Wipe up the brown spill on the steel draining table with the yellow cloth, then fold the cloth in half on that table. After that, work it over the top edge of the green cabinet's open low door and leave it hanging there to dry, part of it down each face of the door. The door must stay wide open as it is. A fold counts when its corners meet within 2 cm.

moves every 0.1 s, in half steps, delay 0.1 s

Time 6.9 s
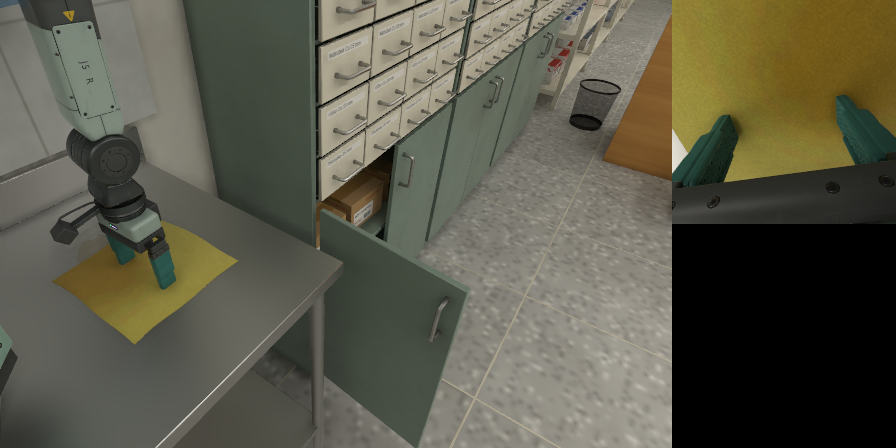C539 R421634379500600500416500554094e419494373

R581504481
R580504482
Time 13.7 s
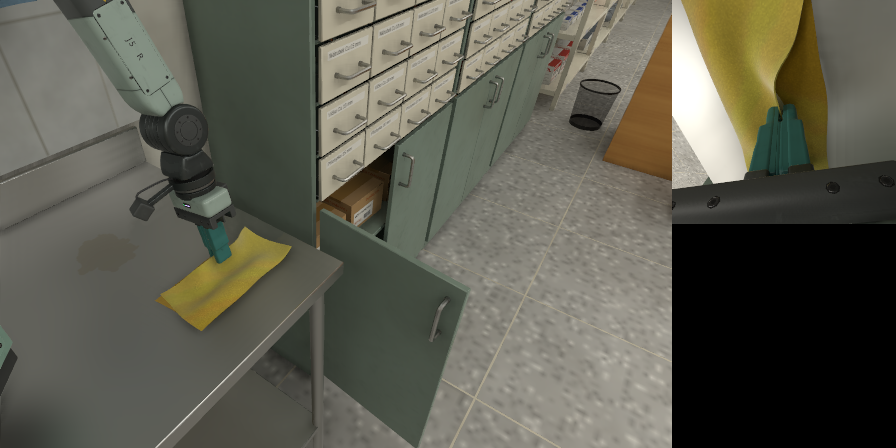C539 R453629382518598487422522559002e413497377

R503508497498500501520
hold
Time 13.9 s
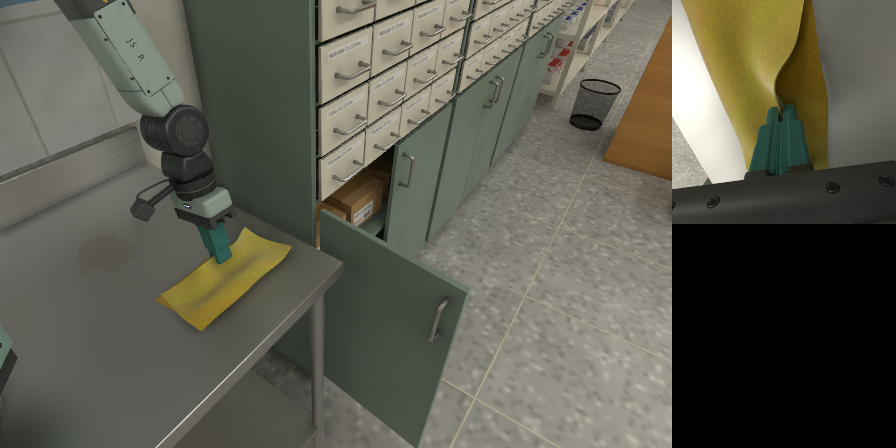C539 R454630382517598486422522559002e413497377

R499498503501500497516
R492490508
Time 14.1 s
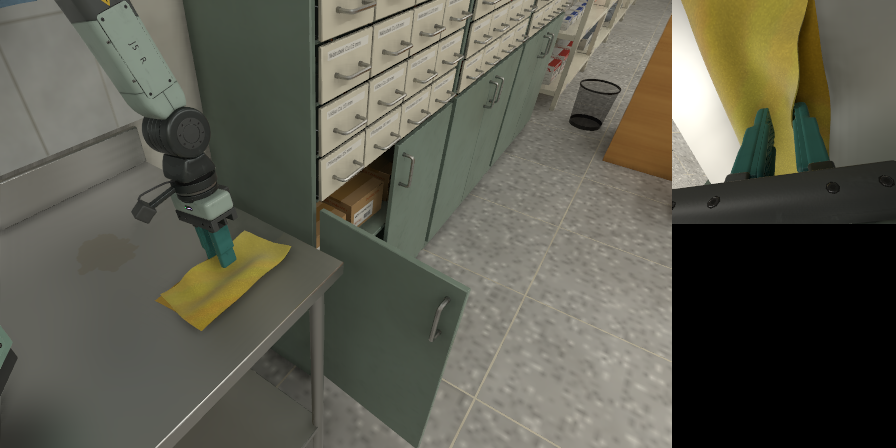C539 R454630382518597486422522559023e413498377

R487480510500500500507
R486464508
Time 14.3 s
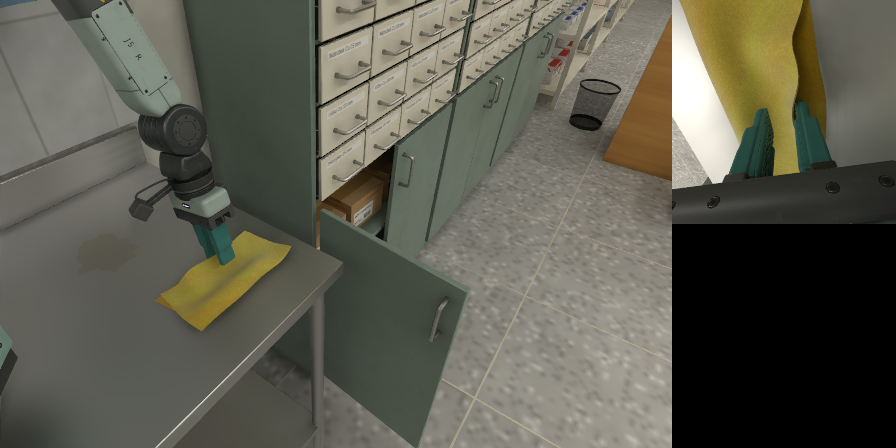C539 R453629383518597487422523559030e412497377

R485456506499494503504
R493464503500472504500
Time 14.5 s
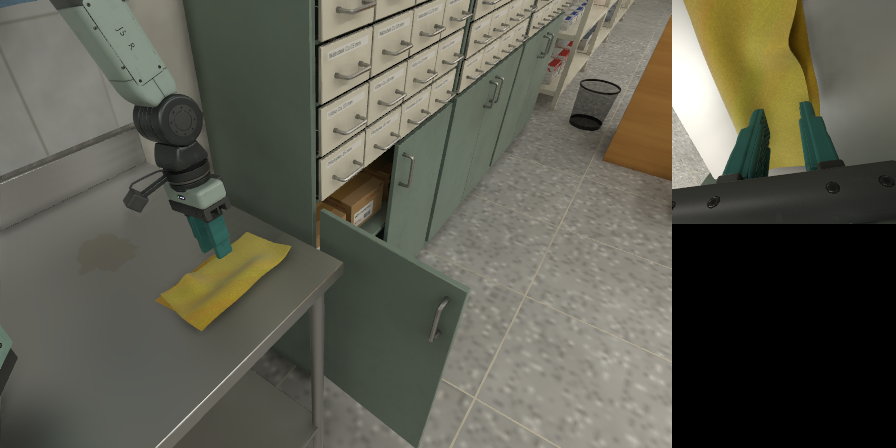C539 R451624384518597487422522558035e410495377

R501484497499448507504
R506494493498436510500
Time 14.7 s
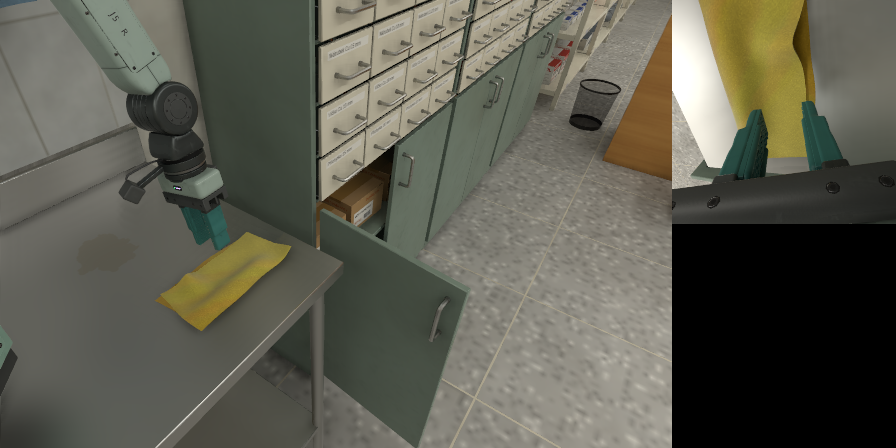C539 R451621384518598489415521548038e409491374

R508496492499432512505
R509496490499432512500
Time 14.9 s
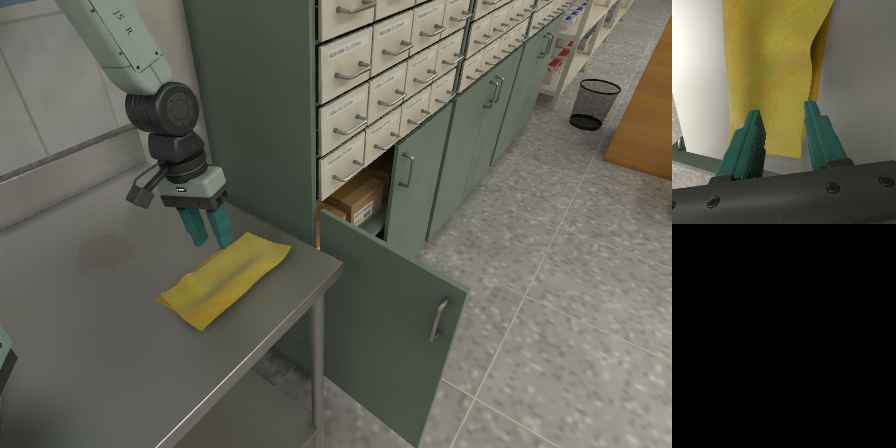C539 R451621383516598492405518526043e413489371

R510496489499432512504
R510498487498434510500
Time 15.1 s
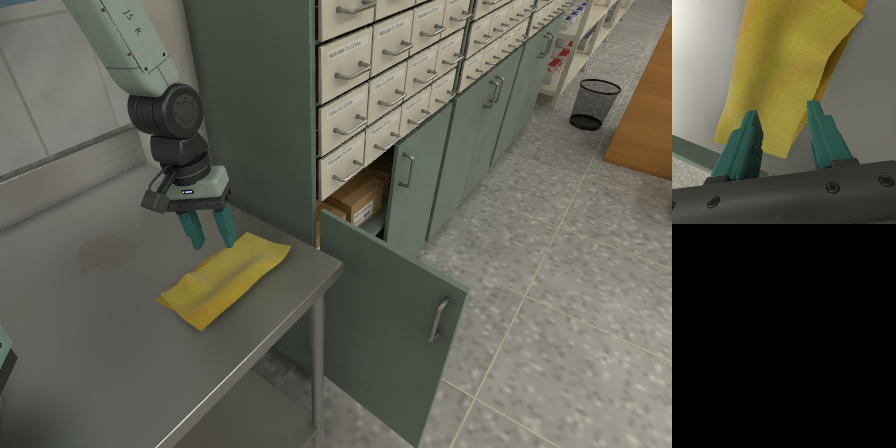C539 R452620382514599495401514502047e419487367

R509498485498432510504
R507498486499432512500
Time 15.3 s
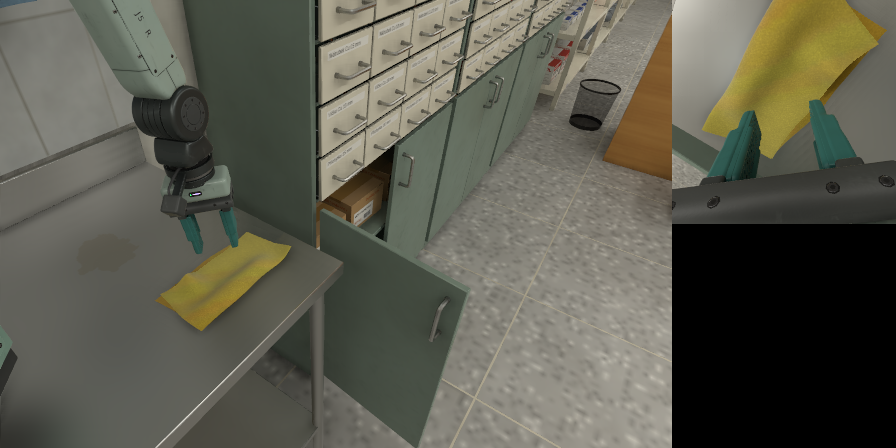C539 R453620381512599497402511484047e424486363

R510498487499434512504
R511498486498434510500
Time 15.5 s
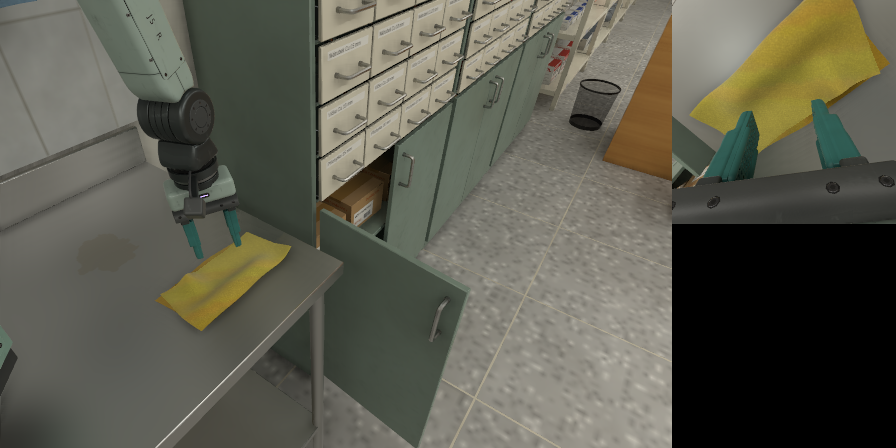C539 R454620379508600499409507460051e430485358

R510498487498436510500
R508498488498446510500
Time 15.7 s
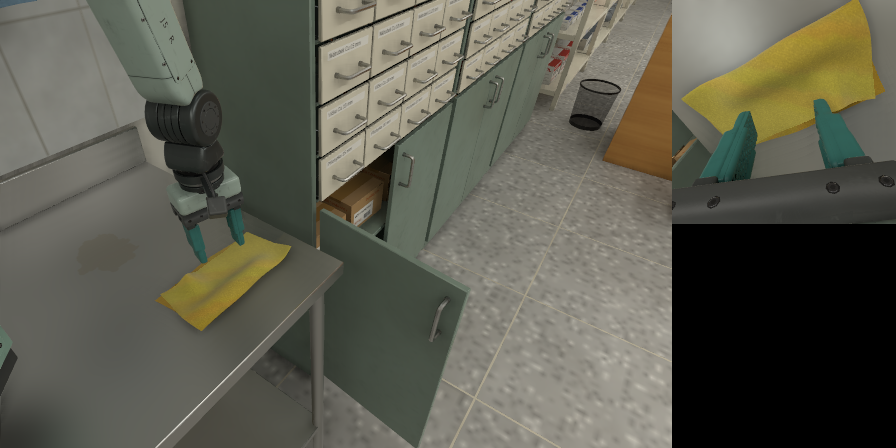C539 R455620378504600500424503435055e435486352

R505498491499460507500
R502498495499480503500
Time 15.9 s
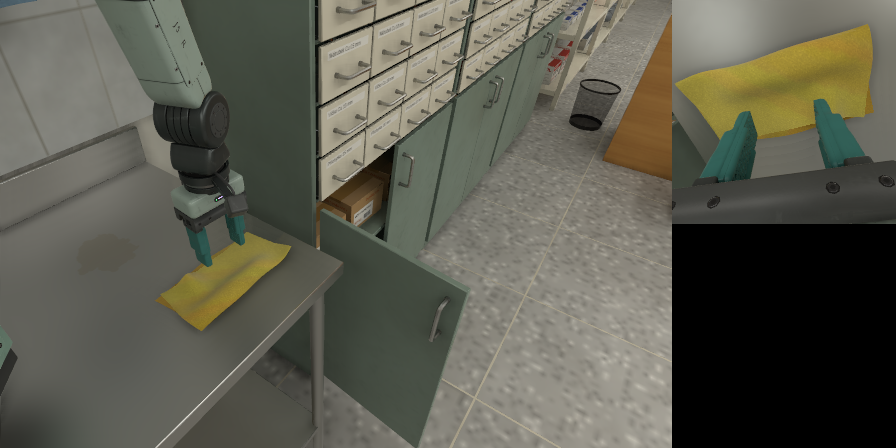C539 R456620377502600499435501424055e440486347

R501500497501494502503
hold
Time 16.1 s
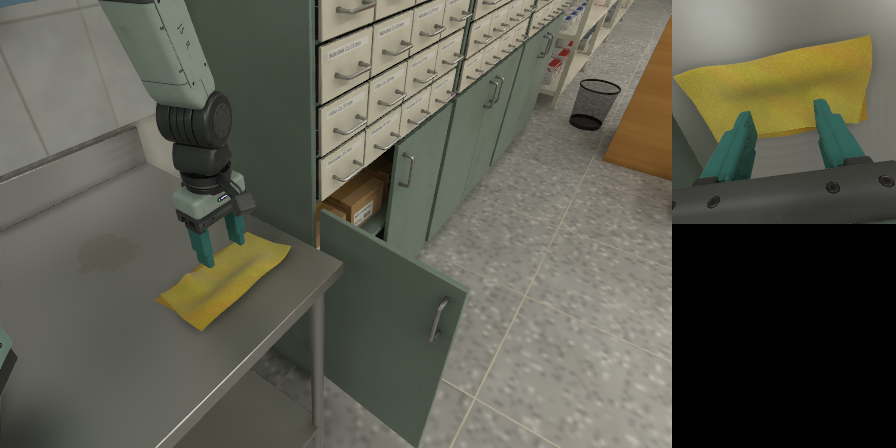C539 R456619376500600499442500418055e442486346

R500500500500500500500
hold
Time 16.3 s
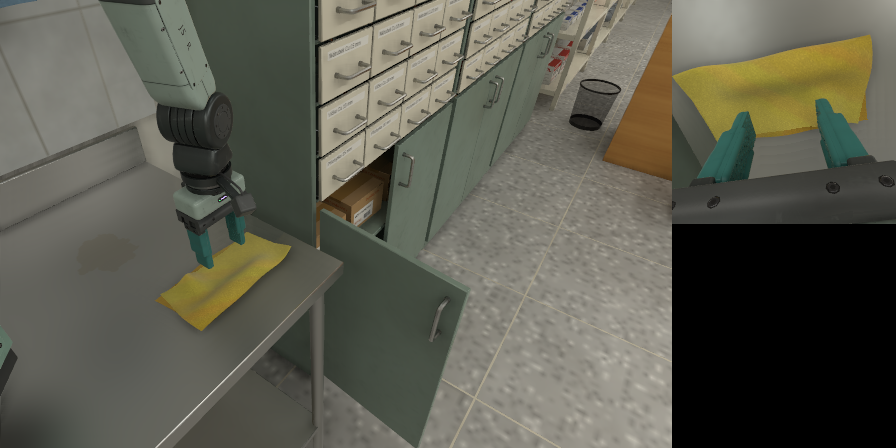C539 R456619376500600500442500418058e442487345

hold
hold
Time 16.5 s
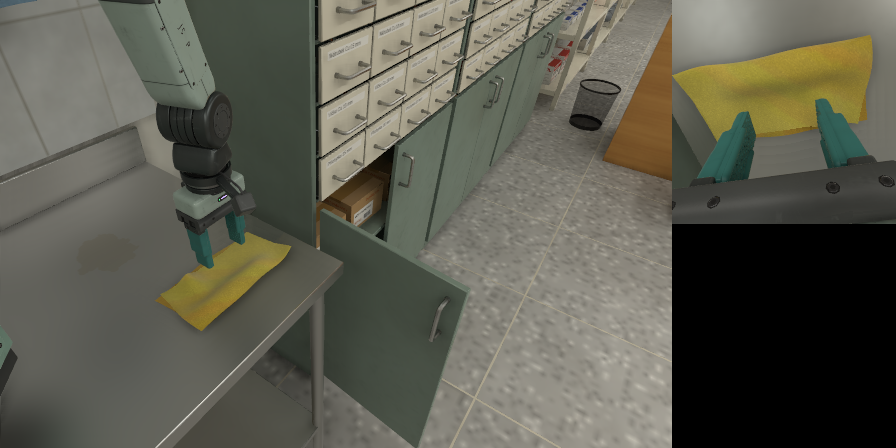C539 R456619376500600499442500418058e442486345

R501516502500500500511
R502534504500500500526
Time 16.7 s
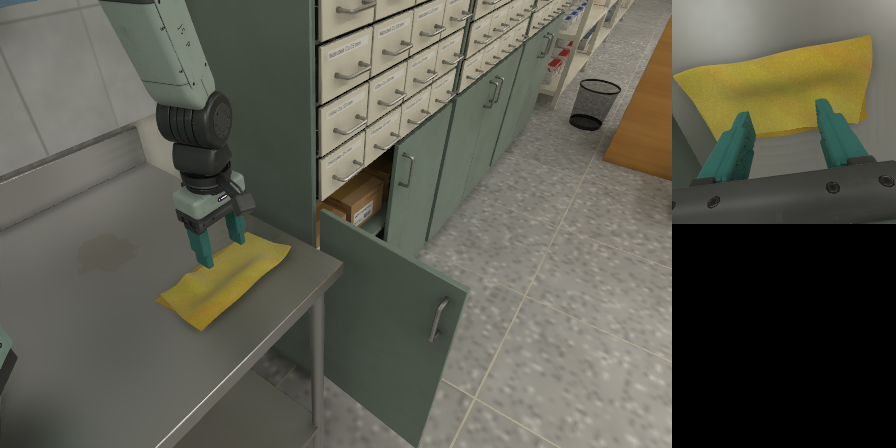C539 R456619376500600500442500418065e442486345

R500546504500502500500
R500546504500502500510
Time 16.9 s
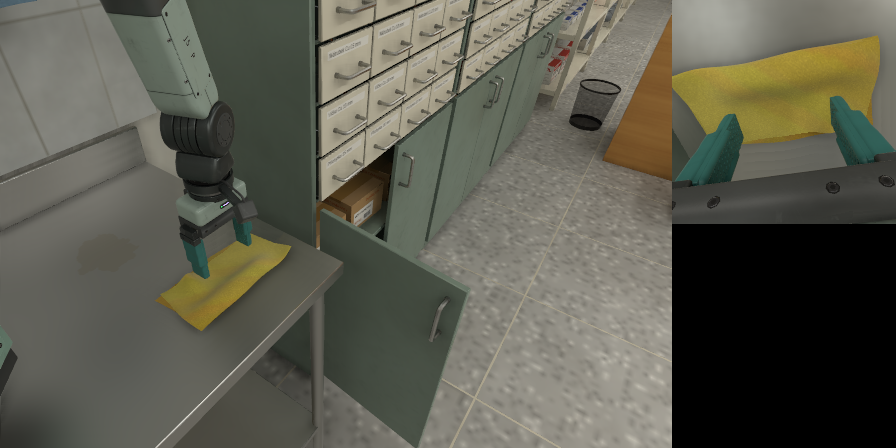C539 R456624377500600499442500418084e443489347

R502540504
R501534502
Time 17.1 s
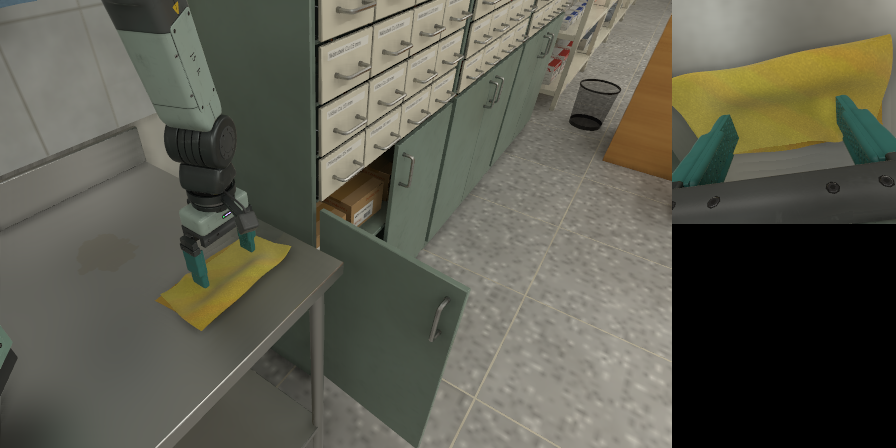C539 R456629377500600499442499419093e444493350

R501524502502500499500
R500518500
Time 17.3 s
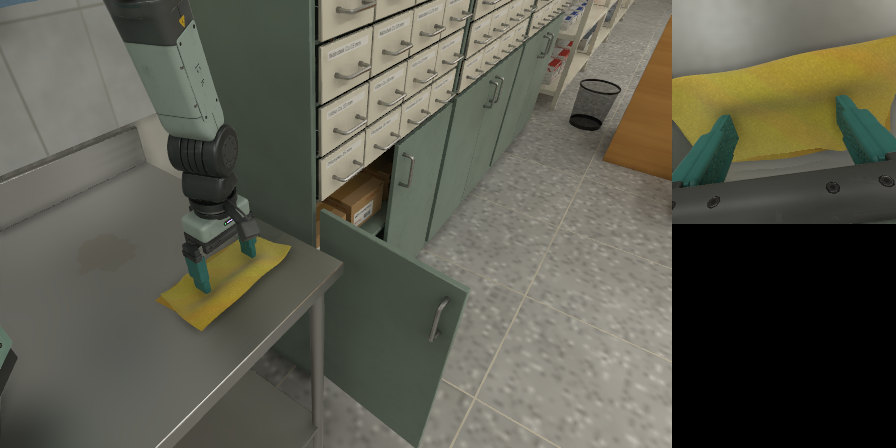C539 R456632377500600499442499419093e445496352

R500514500
R500512500
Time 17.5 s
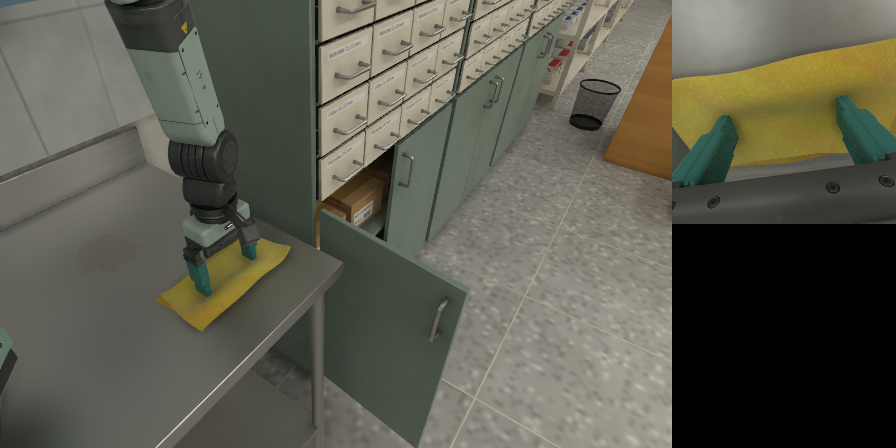C539 R456634377500600500442500419093e445497353

hold
hold
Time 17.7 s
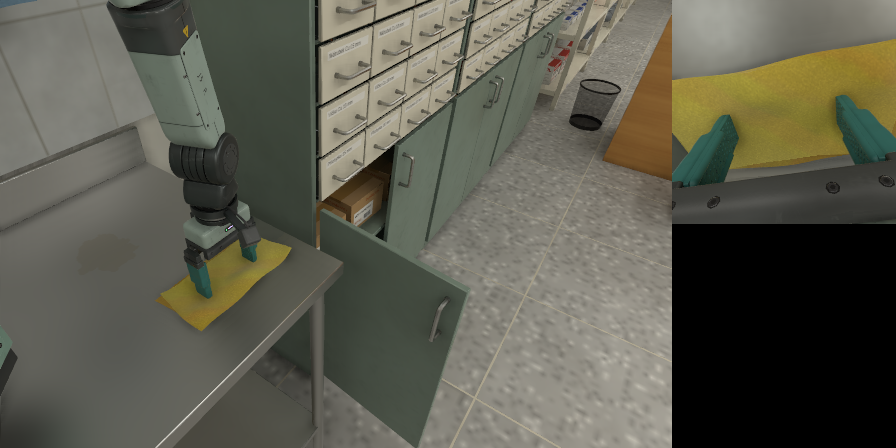C539 R456634377500600500442500419094e445498353

hold
R504504498500514500500
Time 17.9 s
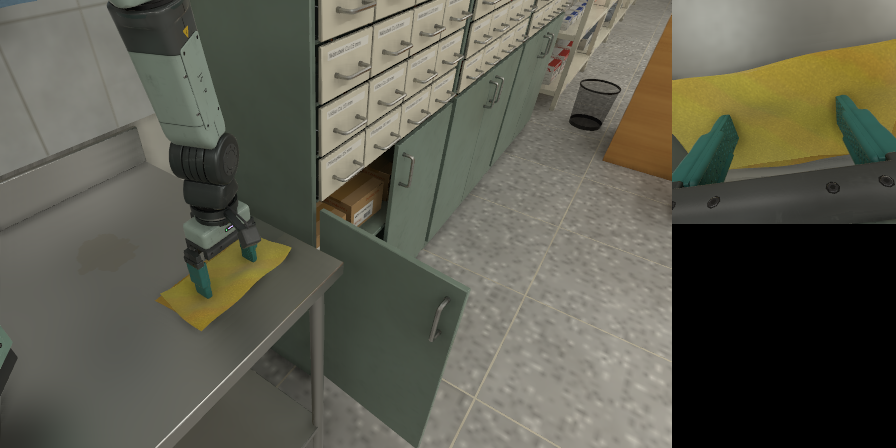C539 R456634377500600500442500419094e445498353

R507504497500530500500
R513504494500546500500
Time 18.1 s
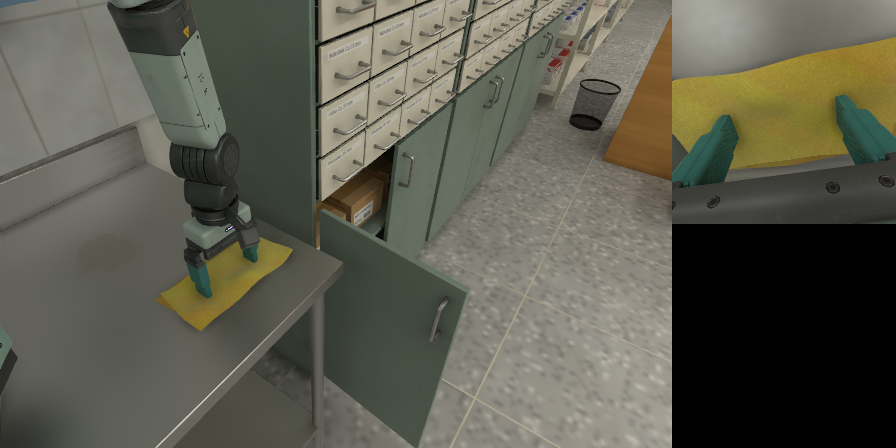C539 R457634377500600500437500423094e445498353

R516504493500556500500
R518504492500562500500
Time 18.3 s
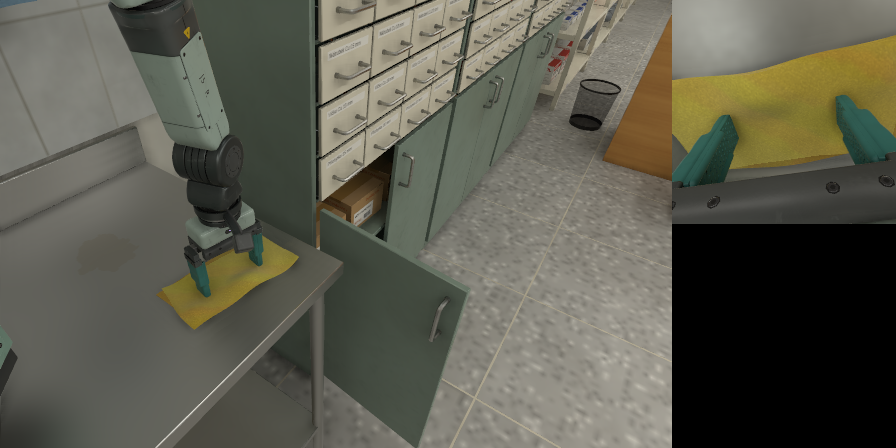C539 R458634377500600500428500431094e445498353

R520504491499564498500
R520504491499564498500
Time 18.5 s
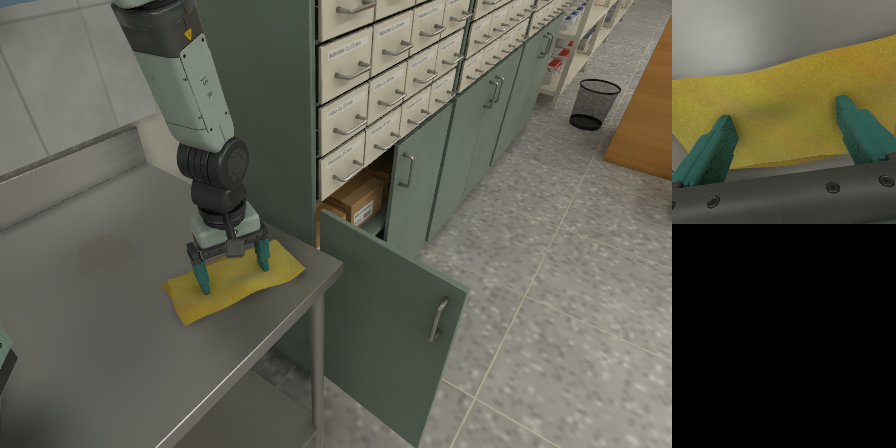C539 R460634376500600500412500452094e446498353

R521504493500564500500
R518504492500564500500
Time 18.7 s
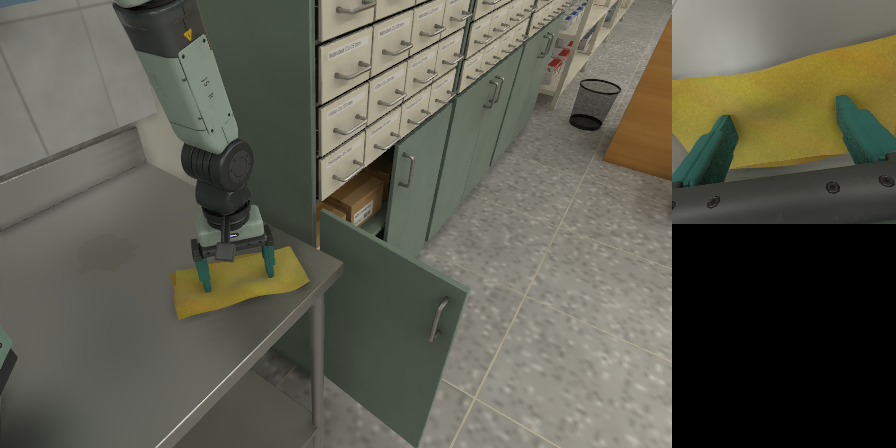C539 R461634375500600500405500468094e445498353

R518504492500564500500
R518504492500564500500
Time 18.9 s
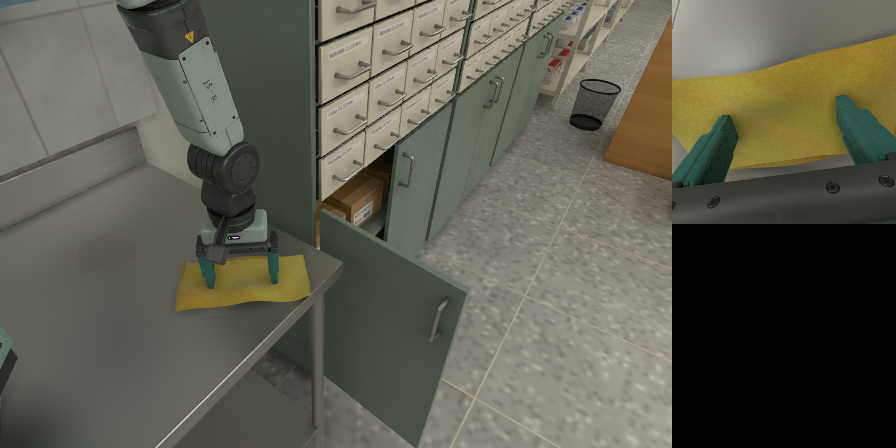C539 R464634374500600500400500495094e446499353

R520504491500564500500
R520504491500564500500
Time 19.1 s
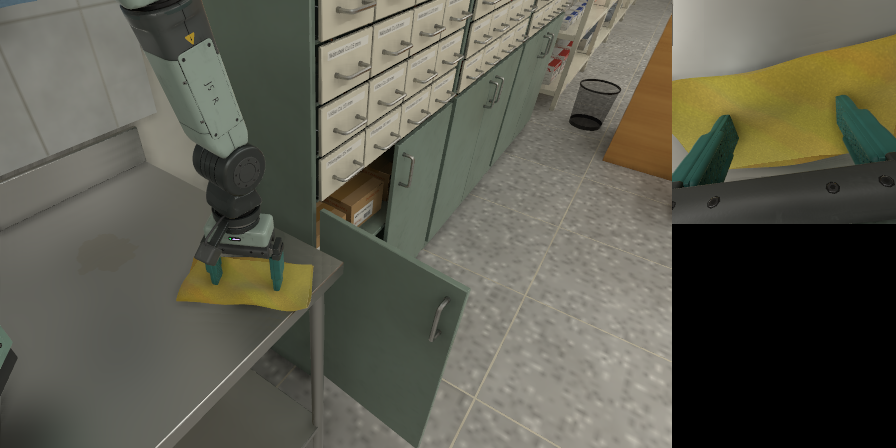C539 R466634373500600500401500517094e446499353

R518504492500562500500
R514504492498550501500
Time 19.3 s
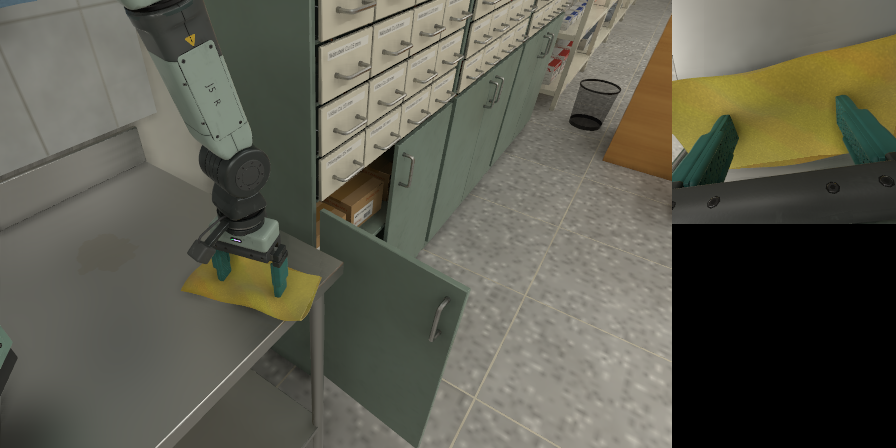C539 R467634373500600501406500534093e446499353

R508504494498536501500
R505504498500520500500
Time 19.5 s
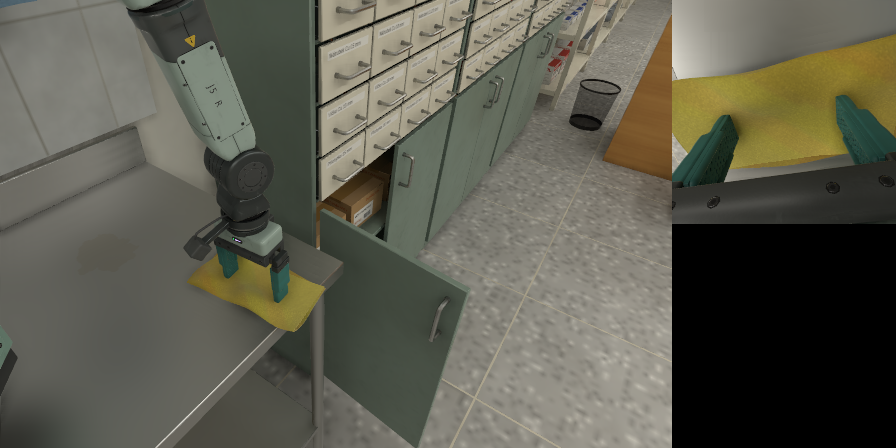C539 R469634372500600500415500553093e445499354

hold
hold
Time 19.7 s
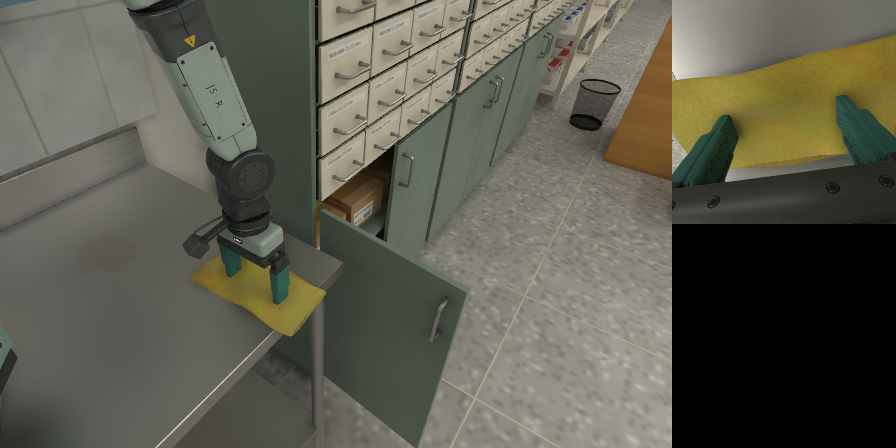C539 R469634372500600500418500557093e445499354

hold
R508484492501502502497
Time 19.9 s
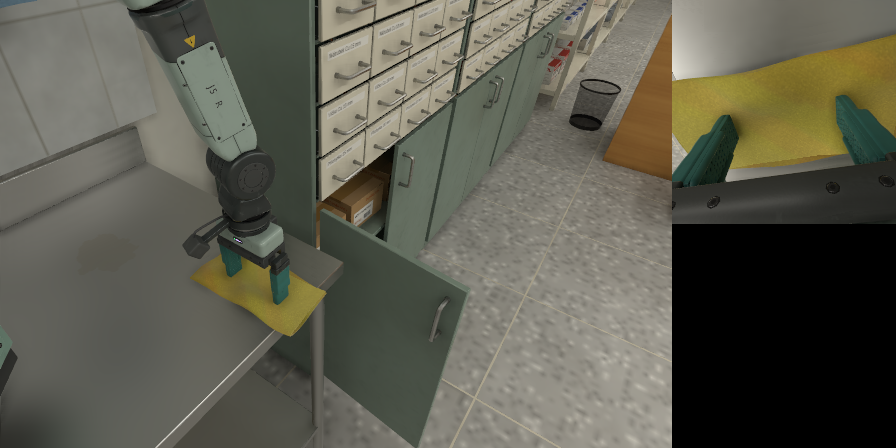C539 R469634372500600500418500558093e445499354

R516468486503502507490
R532472479515500524487e557494411
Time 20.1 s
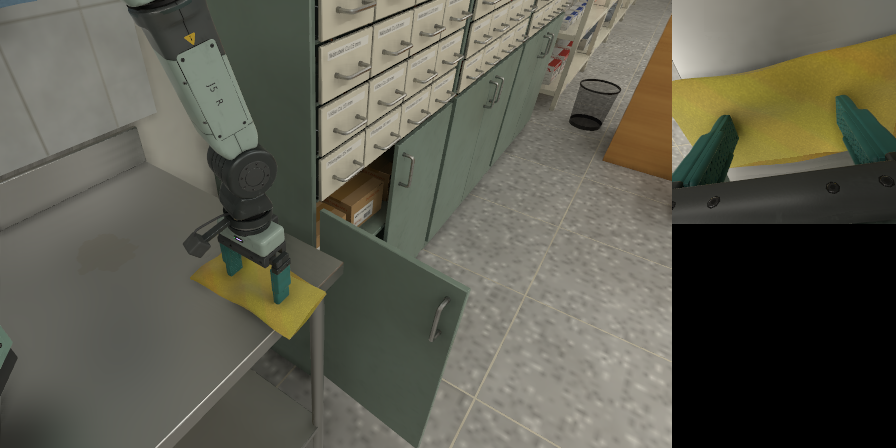C539 R470632371499600501419499558093e446499353

R542486472528500542475e593528365
R551494467535500550500
